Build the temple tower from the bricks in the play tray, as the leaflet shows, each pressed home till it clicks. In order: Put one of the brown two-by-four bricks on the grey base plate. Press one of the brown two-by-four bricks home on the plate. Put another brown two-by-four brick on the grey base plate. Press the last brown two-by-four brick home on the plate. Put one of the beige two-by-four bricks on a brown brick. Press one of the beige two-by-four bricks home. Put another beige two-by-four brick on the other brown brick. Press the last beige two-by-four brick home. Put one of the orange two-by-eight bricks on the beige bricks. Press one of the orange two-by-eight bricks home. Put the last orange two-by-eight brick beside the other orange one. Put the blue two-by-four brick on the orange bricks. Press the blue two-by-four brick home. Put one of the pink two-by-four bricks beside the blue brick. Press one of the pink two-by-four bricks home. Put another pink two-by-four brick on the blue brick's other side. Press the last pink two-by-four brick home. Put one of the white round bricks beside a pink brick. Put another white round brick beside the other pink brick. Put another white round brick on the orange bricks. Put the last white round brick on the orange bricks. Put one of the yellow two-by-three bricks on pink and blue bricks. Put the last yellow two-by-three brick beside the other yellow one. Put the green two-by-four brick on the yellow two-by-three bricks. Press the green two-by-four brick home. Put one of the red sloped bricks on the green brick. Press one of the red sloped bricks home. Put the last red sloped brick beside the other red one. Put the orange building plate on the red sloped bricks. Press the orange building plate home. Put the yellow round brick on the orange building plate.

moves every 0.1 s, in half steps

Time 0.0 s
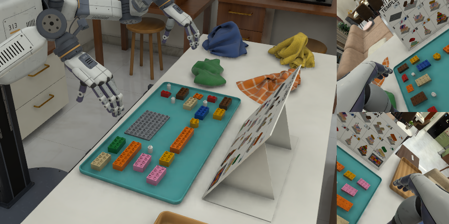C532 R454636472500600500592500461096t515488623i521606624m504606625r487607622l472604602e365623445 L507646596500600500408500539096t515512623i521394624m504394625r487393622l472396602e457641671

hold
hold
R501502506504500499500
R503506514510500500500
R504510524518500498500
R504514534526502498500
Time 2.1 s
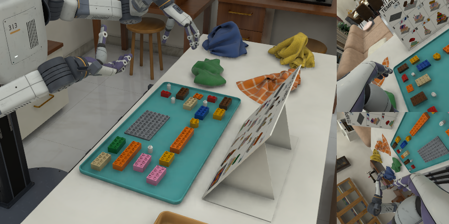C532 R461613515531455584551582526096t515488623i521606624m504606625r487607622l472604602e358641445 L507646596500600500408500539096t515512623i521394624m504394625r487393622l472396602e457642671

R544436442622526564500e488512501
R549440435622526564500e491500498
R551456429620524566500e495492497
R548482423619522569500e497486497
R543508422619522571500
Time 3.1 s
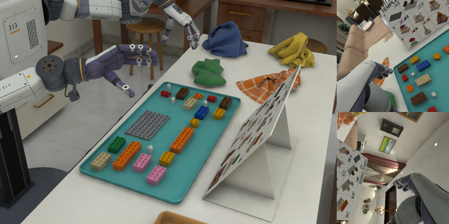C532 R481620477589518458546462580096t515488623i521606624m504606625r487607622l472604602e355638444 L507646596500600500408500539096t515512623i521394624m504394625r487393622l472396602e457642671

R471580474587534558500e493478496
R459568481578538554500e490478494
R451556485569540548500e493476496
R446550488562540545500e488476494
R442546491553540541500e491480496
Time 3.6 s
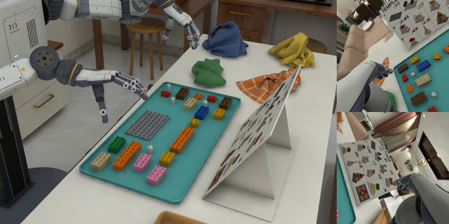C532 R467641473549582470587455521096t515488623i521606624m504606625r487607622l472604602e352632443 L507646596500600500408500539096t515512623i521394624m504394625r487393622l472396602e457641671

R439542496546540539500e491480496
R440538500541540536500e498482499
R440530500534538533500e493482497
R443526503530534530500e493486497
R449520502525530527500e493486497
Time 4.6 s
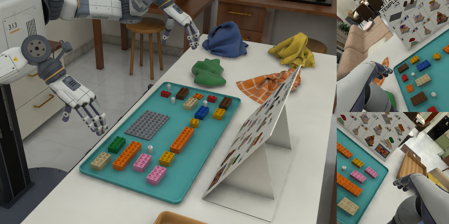C532 R442653475502600499592498462096t515488623i521606624m504606625r487607622l472604602e349627442 L507646596500600500408500539096t515512623i521394624m504394625r487393622l472396602e457641671

R492502500503504503500
hold
R500500500500500502500
R500500500
hold
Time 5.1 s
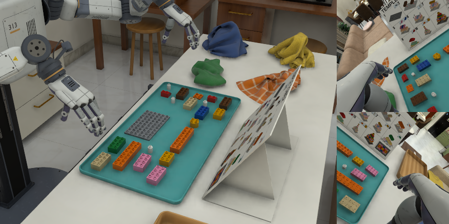C532 R441653475500600500592500461096t515488623i521606624m504606625r487607622l472604602e349626442 L507646596500600500408500539096t515512623i521394624m504394625r487393622l472396602e457641671

hold
Li499500500m500505500r500501500
Li497500500m500529496r500518501l500505503
Li496500500m501553477r501547490l503533506
Li495500500m502552460r502562461l507560489
Lm502531456r502544450l507557460
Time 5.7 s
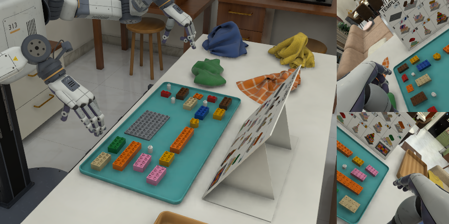C532 R441653475500600500592500461096t515488623i521606624m504606625r487607622l472604602e349626442 L507646596500600500408500539074t515512623i516395624m505452594r489453597l477446601e457641671

Lm501510472r501517458l502529455
Lm500501489r501502480l500505470
Lm500501496l500499489
Ll501500496
Lr500500499
hold
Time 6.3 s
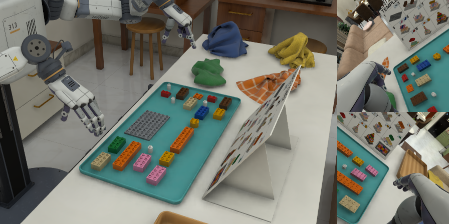C532 R441653475500600500592500461096t515488623i521606624m504606625r487607622l472604602e349626442 L507646596500600500408500539072t515512623i515395624m506457574r490460566l479461560e457641671

Ri499500500m500491500r500498500
Ri497500500m500470494r500475500l501490505
Ri495500500m501447474r501445484l504460505
Ri495500500m502450454r502441459l507438483
Rm502471457r502463446l506449456
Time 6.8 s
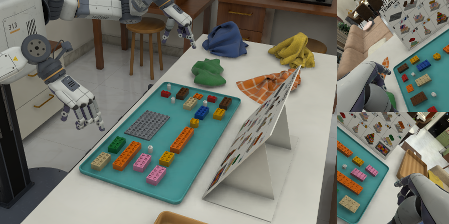C532 R441653475500600500592500461073t515488623i516605624m505547589r489545593l477549598e349626442 L507646596500600500408500539072t515512623i515395624m506457574r490460566l479461560e457641671

Rr501488463l503476457
Rr501499485l500498474
Rr501500496l500500494
Rl501500498
Rr500500499l501500498
Rl501500498
Rl500500499
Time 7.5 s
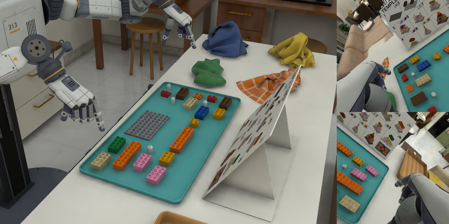C532 R441653475500600500592500461072t515488623i515605624m506544574r490540566l479539560e349626442 L507646596500600500408500539072t515512623i515395624m506457574r490460566l479461560e457641671

Rl500501499
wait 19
R504508507t500509502i500485502 L511500495t500491502i500515502
R508518517500502500500t500512502i500483502 L526500490t500488502i500517502
R513536528t500512501i500485501 L545512483500502500500t500488501i500515501
R516552533500504500500t500510500i500489500e526514504 L561528478t500490500i500511500
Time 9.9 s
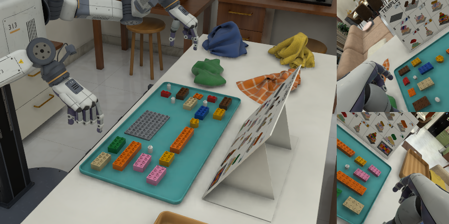C532 R442656477500600500592500460053t515499625i515589626m506544574r490540566l479539560e352628442 L512647595500600500408500539052t515501625i515411626m506457574r490460566l479461560e458641668

R517572539t500509500i500489500e530522507 L574546473500502500500t500491500i500511500
R518584543500504498500t500510500i500496500e533530509 L583558468500502500500t500490500i500504500
R518592541500504500500t500510500i500496500 L585566468500502498500t500490500i500504500
R515592538t500498500 L585570468500502498500t500502500
R510582526500502500500t500506499i501487498m500500498r500500499l500500499 L581574469500502498500t500494499i501513498m500500499r500500499l500499499
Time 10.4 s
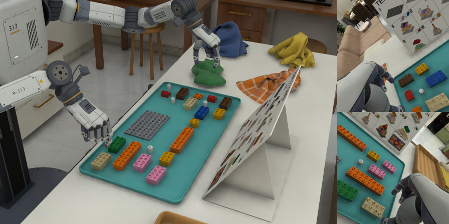C532 R447680488499600500591501458036t515510625i515578626m506544574r490540566l479539560e360636445 L535663586499600500409499541036t515490625i515422626m506457574r490460566l479461560e462646655

R508568517t500502500i500499500m500499500r499500500l500499500 L579576469500502498500t500498500i500501500m500499500r500500501
R504548509r499500500 L573582471500502498500r500500501
R501532504t500502500m500500501r500500501l500500501 L566584474500502498500t500498500m500500501r500500501
R500516502 L551578482l500500501
L536568487r500500499
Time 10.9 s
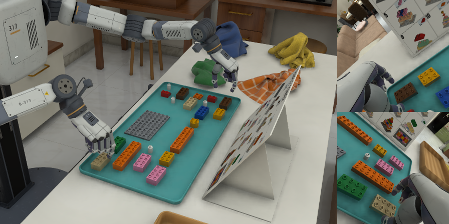C532 R448689490500600500590500457031t515515625i515578626m506543574r490540567l479539560e362642446 L550681580499600500410499543031t515485625i515422626m506457574r490460567l478460559e465649640

L521550493
Rr500500499 L510534498
L504518499
hold
hold
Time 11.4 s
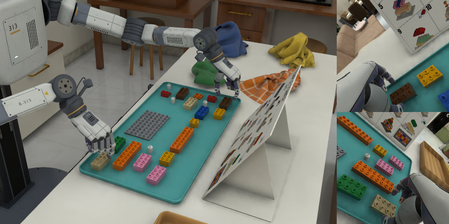C532 R448689490500600500590500457030t515515625i515578626m506544574r490540566l478539560e362642446 L553689579500600500410500543031t515485625i515422626m506457574r490460566l478461560e464651637

hold
L495502497t500495500i500506500
L493506496
L495522495t500495500i500506500
L498534499t500496500i500506500e496506501
L500534498t500496500i500506500
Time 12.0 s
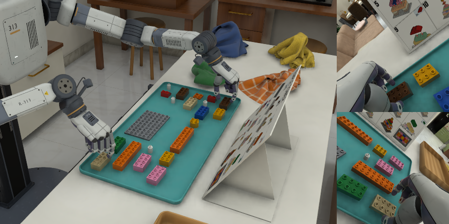C532 R448689490500600500590500457030t515515625i515578626m506544574r490540566l478539560e362641446 L552693578500600500410500543022t516479625i515429626m506457574r490460566l478461560e464653637

L500522502t500496500i500507500
L500512500t499495500i500507500
L500502500t500499499i500503499
L498488499t500491498i501510497m500500499r500500499l501500499
L493474497500504500500t502482495i503518494m500500497r500500497l501500497
